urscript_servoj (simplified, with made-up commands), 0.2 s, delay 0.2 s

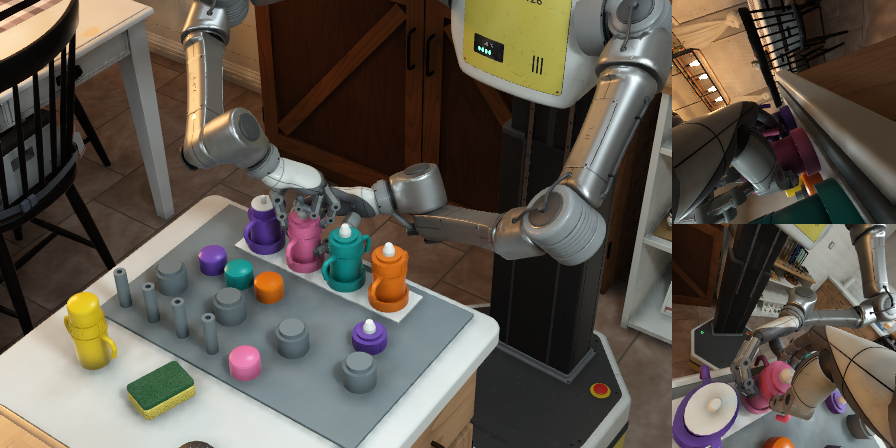R joints 78 53 -94 81 -47 73 72, 550 -154 112, 0 0 -100, -71 70 0, 49, tips 13 18 134, 27 83 135, 6 84 135, -11 46 60. L joints 62 22 -105 102 -35 -56 33, 544 -154 54, 94 -12 -32, 13 99 0, 50, tips 13 -17 134, 26 -82 135, 7 -83 135, -11 -84 131. Torso joints 830. Base. Camera 1700 908 1366, -59 -51 -63, -63 77 -3
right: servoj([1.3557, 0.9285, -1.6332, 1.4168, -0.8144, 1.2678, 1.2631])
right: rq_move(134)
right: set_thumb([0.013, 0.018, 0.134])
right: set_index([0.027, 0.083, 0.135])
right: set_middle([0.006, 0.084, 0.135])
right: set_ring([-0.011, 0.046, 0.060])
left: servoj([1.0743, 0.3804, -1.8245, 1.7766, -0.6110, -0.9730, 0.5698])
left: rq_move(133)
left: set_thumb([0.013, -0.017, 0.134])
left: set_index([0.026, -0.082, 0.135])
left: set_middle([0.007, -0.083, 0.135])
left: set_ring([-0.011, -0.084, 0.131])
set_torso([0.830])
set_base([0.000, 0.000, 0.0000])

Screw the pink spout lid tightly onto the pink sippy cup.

right: servoj([1.3469, 0.9583, -1.6283, 1.4526, -0.8118, 1.1961, 1.3526])
right: rq_move(171)
right: set_thumb([0.020, 0.072, 0.111])
right: set_index([0.023, 0.054, 0.127])
right: set_middle([0.006, 0.054, 0.124])
right: set_ring([-0.011, 0.045, 0.061])
left: servoj([1.0767, 0.3842, -1.8237, 1.7767, -0.6137, -0.9610, 0.5731])
left: rq_move(170)
left: set_thumb([0.014, -0.072, 0.112])
left: set_index([0.023, -0.050, 0.125])
left: set_middle([0.007, -0.066, 0.131])
left: set_ring([-0.011, -0.075, 0.130])
set_base([0.000, 0.000, 0.0003])
